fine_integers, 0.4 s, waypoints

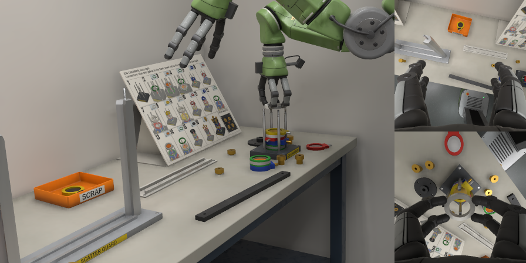R 506 -136 138, 0 0 -100, -70 71 0, 41, tips 18 -30 132, 18 27 130, -18 27 130, -18 -28 131. L 469 321 348, 47 8 -88, 17 -98 0, 126, tips 18 74 147, 18 -74 147, -18 -74 147, -18 74 147. Base. Camera -234 1352 478, 55 -80 -23, -83 -55 -5
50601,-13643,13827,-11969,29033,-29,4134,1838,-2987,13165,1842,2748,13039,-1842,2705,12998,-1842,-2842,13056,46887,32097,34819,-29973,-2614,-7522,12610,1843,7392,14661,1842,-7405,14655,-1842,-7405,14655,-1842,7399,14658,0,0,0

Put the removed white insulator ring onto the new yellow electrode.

50514,-13639,10562,-11955,29032,-16,2668,1835,-2766,13117,1842,2246,12887,-1842,2210,12857,-1842,-2183,12873,46888,32120,34814,-29966,-2611,-7531,12610,1843,7402,14657,1842,-7410,14652,-1842,-7410,14653,-1842,7410,14652,-3,-8,0
